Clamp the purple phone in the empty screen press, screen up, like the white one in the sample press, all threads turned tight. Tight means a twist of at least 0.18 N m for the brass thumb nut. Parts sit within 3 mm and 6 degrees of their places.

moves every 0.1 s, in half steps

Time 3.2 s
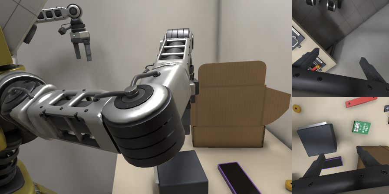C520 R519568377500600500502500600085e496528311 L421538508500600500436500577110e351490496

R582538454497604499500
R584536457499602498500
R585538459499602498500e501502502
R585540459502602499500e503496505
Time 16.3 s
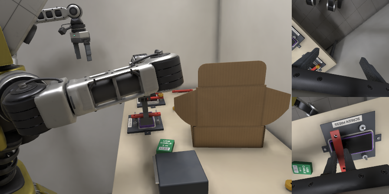C520 R492590445500600500497500600019e507529375 L422538508500600500436500577110e351490496

R502506499
R502510499
R500512500
R500512500
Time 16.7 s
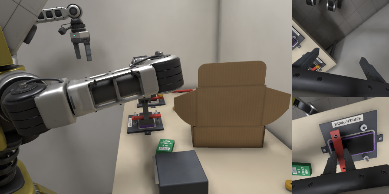C520 R492593445500600500497500600019e507530375 L422538508500600500436500577110e351490496

R500510500
R500510500
R500510500
R500512500
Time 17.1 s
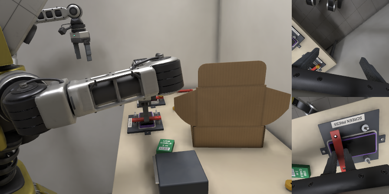C520 R492595445500600500497500600019e507531375 L422538508500600500436500577110e351490496

R500512500
R500510500
hold
hold
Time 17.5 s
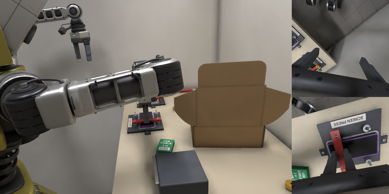C520 R492597445500600500497500600019e507532375 L421538508500600500436500577110e351490496

R500502500500500500513
hold
hold
hold
R500494500
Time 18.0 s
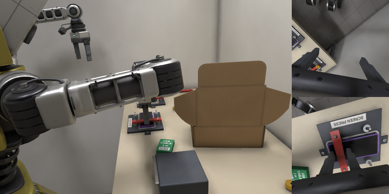C520 R492597445500600500497500600032e507532375 L422538508500600500436500577110e351490496

R500474500
R495454499e498470497
R476442491
R452442482
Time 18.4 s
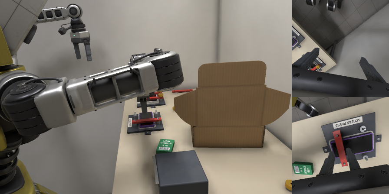C520 R490588444500600500497500600032e507527374 L422538508500600500436500577110e351490496

R427454471
R409468463
R400482461
R399488462
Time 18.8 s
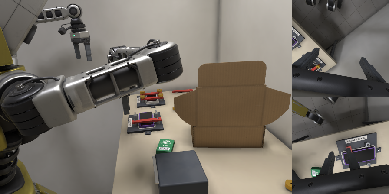C520 R471581437501600500497500600032e506522374 L421538508500600500436500577110e351490496

R398492461e488478523
R400492461e485476530
R406494463e484480535
R418494467e480482537
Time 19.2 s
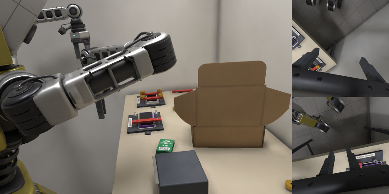C520 R450579428501600500497500600032e503517380 L421538508500600500436500577110e351490496

R436496475
R458496483
R480498493
hold
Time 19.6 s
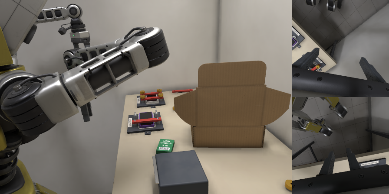C520 R440578424500600500497500600032e500515386 L421538508500600500436500577110e351490496

R500500500
hold
B500500499
B502500493
B505500482
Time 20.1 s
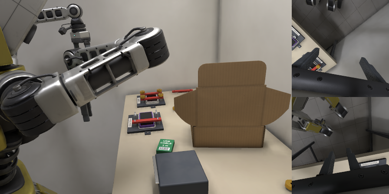C520 R440578424500600500497500600032e500515385 L422538508500600500436500577110e352490496

B509500469
L504500500 B512499458
B515499448
B517499439
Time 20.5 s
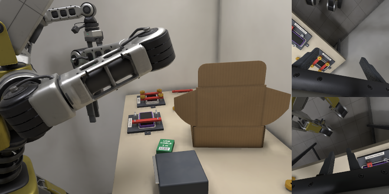C520 R448578421500600500510500600032e503515374 L441538506500600500446500584110e369490503

B519499432
R502500499500502500500 B520499428
R501500497 L502500499 B521499425
B521498424
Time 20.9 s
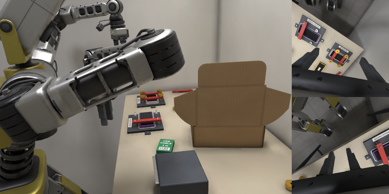C520 R461578412500600500532500595032e504515355 L472538497500600500466500594110e402490510

B521498424
R500500500 B520499427
B519499433
B517499440
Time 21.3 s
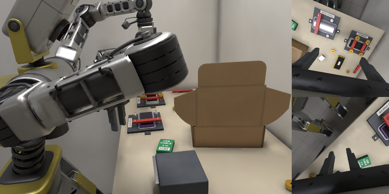C520 R472578401500600500552500585032e501515336 L502538481500600500487500599110e436489509

B515499449
L498500501 B512500459
B508500470
B505500481
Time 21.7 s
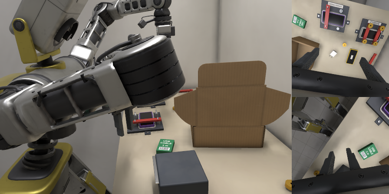C520 R477578393500600500563500578032e498515325 L517538469500600500500500600110e455490506

R498500501
R499500503500498500500 L497500502
hold
R500500500
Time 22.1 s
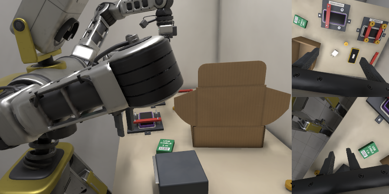C520 R477578393500600500563500578032e497515324 L518538468500600500502500600110e457490506

L502500499
hold
hold
L502502503500500500474
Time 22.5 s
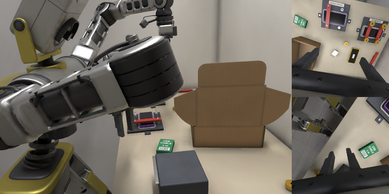C520 R477578393500600500563500578032e497515324 L518538468500600500502500600110e457490506

L508514521
L517530544
L529546569500502500500
L536556585
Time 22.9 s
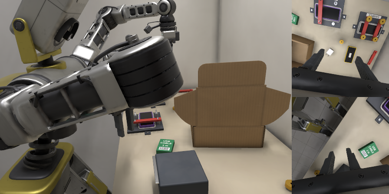C520 R477578393500600500563500578032e497515324 L523546480500600500503500600084e457494509

L539560593
L538562596500502500500
L538564596
L539564598502502499500
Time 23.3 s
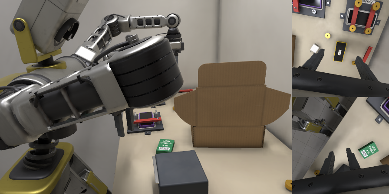C520 R477578393500600500563500578032e497515324 L531560501500600499504501600084e460502513

L541564597
L540564595
L540564595502502499500
L541566592
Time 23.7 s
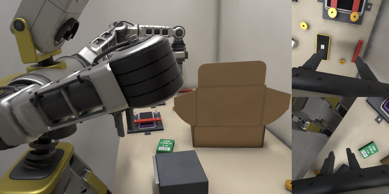C520 R477578393500600500563500578032e497515324 L539574522499600500505500600084e467510513

L537570583
L531572568499502498500
L521564543
L512550521e532518479
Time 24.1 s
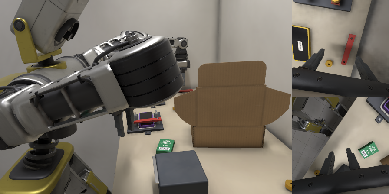C520 R477578393500600500563500578032e497515324 L545589535500600499506501600084e478521510

L507524508502500499500e524498481
L505504501
L502500499
hold
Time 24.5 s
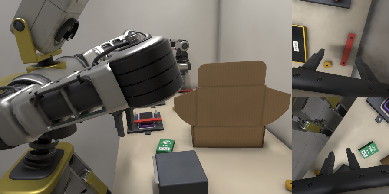C520 R477578393500600500563500578032e497515324 L545591535500600500506500600084e480521507

L500500500501500497494
L496508500500500488500
L492518502498500480500
L492524502498500473500
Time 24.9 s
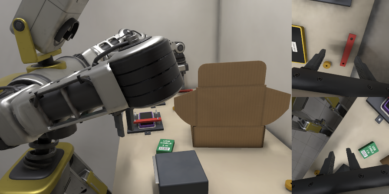C520 R477578393500600500563500578032e497515324 L544593536510599500506500600078e475519512

L497526499497500472500
L502528496497500479500
L506532499499500487500
L507528500
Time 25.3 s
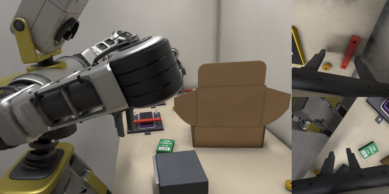C520 R477578393500600500563500578032e497515324 L545600535524597499506500600078e466520518

L504522500
L504510500
hold
L500500500
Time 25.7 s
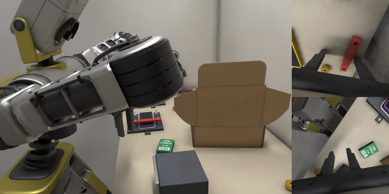C520 R477578393500600500563500578032e497515324 L545602535525597499506500600078e468522517

L500500500500500500460
L500500500500500500460
L500500500500500500460
L499500498500500500467
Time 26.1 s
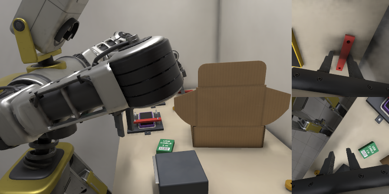C520 R477578393500600500563500578032e497515324 L545602535525597499506500600037e468522517

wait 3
L500500500500500500492
hold
hold
L497474499
L492446495
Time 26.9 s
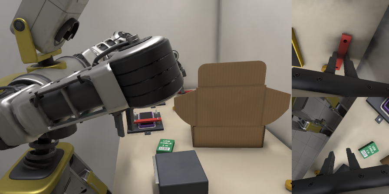C520 R477578393500600500563500578032e497515324 L545600535525597499506500600019e467521518

L479426473
L462424448
L449442426e431466517
L438468411e432474515
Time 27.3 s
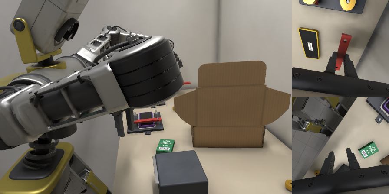C520 R477578393500600500563500578032e497515324 L538585525525597499506500600019e455513521

L432488405
L436498408498506501500
L445502419498532501500
L454502430498562501500
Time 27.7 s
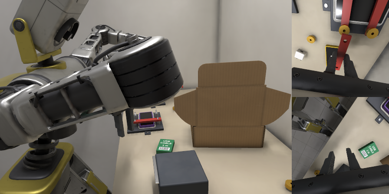C520 R477578393500600500563500578032e497515324 L525583506525597496516500599019e443513524

L458502437501586502500
L457500439501602502500
L457500439498608501500e497524506
L455500440498608501500
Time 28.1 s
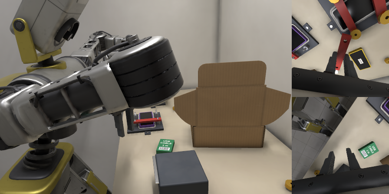C520 R477578393500600500563500578032e497515324 L515583492516597481577500563019e439520526

L454500441500610500500
L455500443500610500500
L456500445500608500500
L456500445500608500500
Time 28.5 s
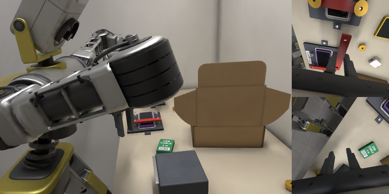C520 R477578393500600500563500578032e497515324 L505583479496597476599500486019e444517525

L455502448500610500500
L456506449498610501500
L459510450498608501500
L461514453497606499500
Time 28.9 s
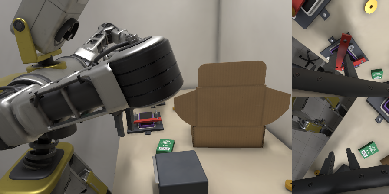C520 R477578393500600500563500578032e497515324 L496585468479597486557501418019e454510519

L471524466499596498500
L481528479500578500500
L491518489500544500500
L498506497
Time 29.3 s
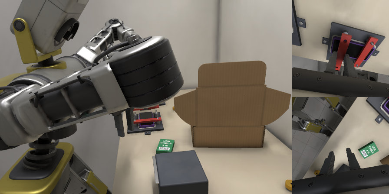C520 R477578393500600500563500578032e497515324 L491589462475597500504501400019e463507514

hold
L500500500498500501500
hold
hold
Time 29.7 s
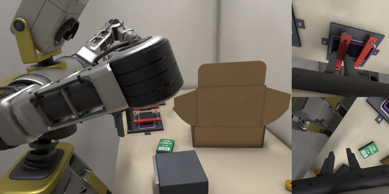C520 R477578393500600500563500578032e497515324 L491590462475597499503500400019e463507514

hold
L499504503
L499510503
L498512501
L500510500
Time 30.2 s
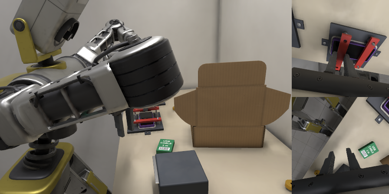C520 R477578393500600500563500578032e497515324 L491591463475597499503500400019e464507514

L500510500
L500510500
L500512500
L500512500
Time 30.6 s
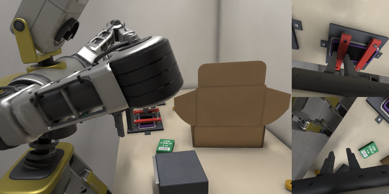C520 R477578393500600500563500578032e497515324 L491594463475597499503500400019e465508514

L500510500
L500510500
L500508500
hold
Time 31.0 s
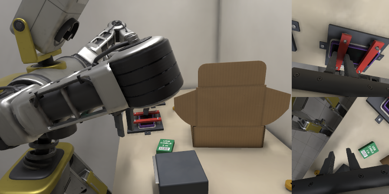C520 R477578393500600500563500578032e497515324 L491596463475597499503500400019e466509514

hold
L500500500
hold
L500500500500500500513
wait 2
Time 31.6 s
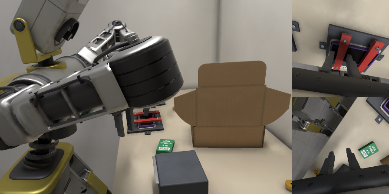C520 R477578393500600500563500578032e497515324 L491596463475597499503500400032e466509514

hold
L500488500502496499500
L503466501501488497500
L514452504500462496514
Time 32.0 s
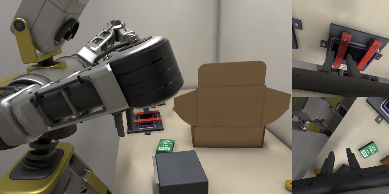C520 R477578393500600500563500578032e497515324 L491593463476597498507500400032e464508514

L532456511502426492500
L551468519504402491500
L561482524507394491500
L564492530508394493500
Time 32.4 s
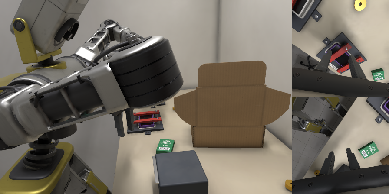C520 R477578393500600500563500578032e497515324 L499586466485598489559500419046e457507517

L565496531510394494500
L565498531511394496500
L563502532511394496500e522466471
L562508533511394498500
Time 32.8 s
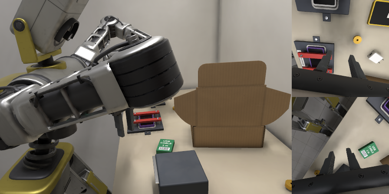C520 R477578393500600500563500578032e497515324 L515585474499600491600500497046e459502513

L559512533511394503500
L550520529509402504500
L535528519509416504500e539502475
L518526510506442503500e528510488
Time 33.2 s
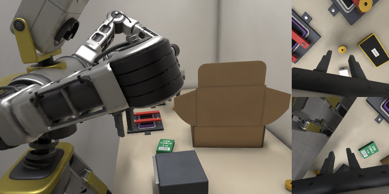C520 R477578393500600500563500578032e497515324 L526589480500600499577500564046e468499506

L508514505503474501500e511506496
Le502500499
hold
hold
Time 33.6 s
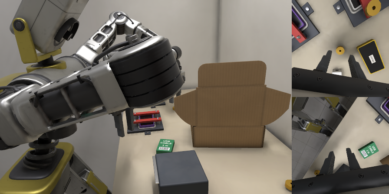C520 R477578393500600500563500578032e497515324 L527591480500600500569500573046e470500506

L500516500500500500496
L500534500
L500542500
L502538499
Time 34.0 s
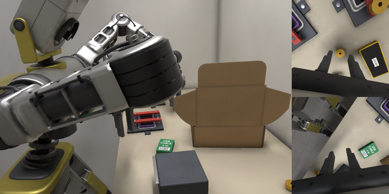C520 R477578393500600500563500578032e497515324 L527597480500600500568500573042e472502505

L500530500
L500522500
L500512500
hold
